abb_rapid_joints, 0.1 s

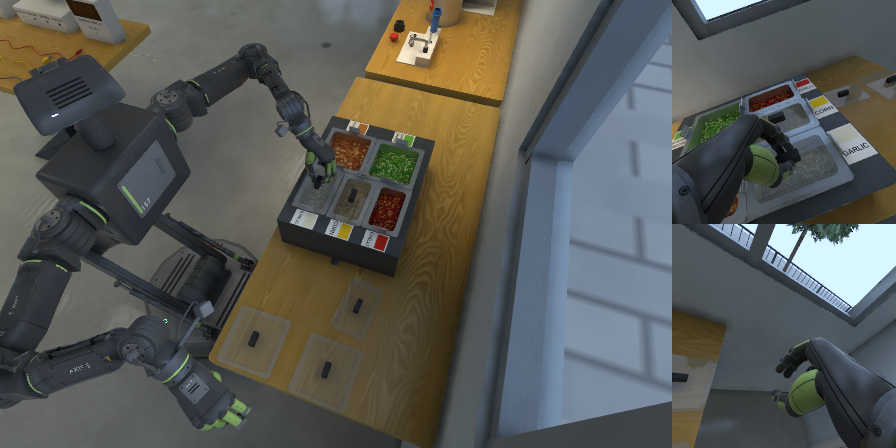R joints 100 70 -83 102 57 -72 61, 564 -398 252, 27 1 -96, 88 -40 24, 25, tips 15 27 124, 24 66 125, 7 67 125, -10 40 66, -21 39 60. L joints 85 73 -79 119 74 -58 59, 476 239 164, 2 -36 -93, -100 -3 0, 11, tips 16 -35 124, 24 -61 125, 6 -61 125, -10 -43 56, -22 -42 51. Torso joints 315. Base. Camera 789 -432 1065, -19 50 -84, 94 35 -1
T_ROB_R: MoveAbsJ [99.6,69.7,-83.4,102.2,56.8,-71.6,61.0], vmax, fine, tool0;
T_ROB_R: g_MoveTo 24.8;
T_ROB_R: Set_thumb [14.8,26.7,123.9];
T_ROB_R: Set_index [24.1,66.5,125.3];
T_ROB_R: Set_middle [6.5,66.6,125.1];
T_ROB_R: Set_ring [-9.8,40.2,66.1];
T_ROB_R: Set_little [-21.3,38.9,59.6];
T_ROB_L: MoveAbsJ [84.6,73.1,-78.5,119.4,74.0,-57.5,59.5], vmax, fine, tool0;
T_ROB_L: g_MoveTo 11.0;
T_ROB_L: Set_thumb [15.8,-34.9,123.7];
T_ROB_L: Set_index [23.9,-60.6,125.0];
T_ROB_L: Set_middle [6.3,-61.2,124.8];
T_ROB_L: Set_ring [-10.0,-42.9,55.9];
T_ROB_L: Set_little [-21.8,-41.6,50.7];
Set_torso [314.7];
Set_base [0.0,0.0,0.0];

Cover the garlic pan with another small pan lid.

T_ROB_R: MoveAbsJ [99.7,69.8,-83.3,102.2,56.8,-71.6,61.0], vmax, fine, tool0;
T_ROB_R: Set_thumb [15.1,27.1,123.9];
T_ROB_R: Set_index [24.0,66.6,125.3];
T_ROB_R: Set_middle [6.5,66.1,124.6];
T_ROB_R: Set_ring [-9.8,40.2,66.2];
T_ROB_R: Set_little [-20.9,38.9,59.1];
T_ROB_L: MoveAbsJ [84.3,73.2,-78.6,119.5,73.7,-57.1,59.6], vmax, fine, tool0;
T_ROB_L: g_MoveTo 0.0;
T_ROB_L: Set_thumb [18.3,-50.7,117.9];
T_ROB_L: Set_index [22.7,-51.7,122.1];
T_ROB_L: Set_middle [5.5,-53.5,121.8];
T_ROB_L: Set_ring [-10.3,-42.3,56.2];
T_ROB_L: Set_little [-21.4,-41.6,50.7];
Set_base [0.1,0.2,0.0];
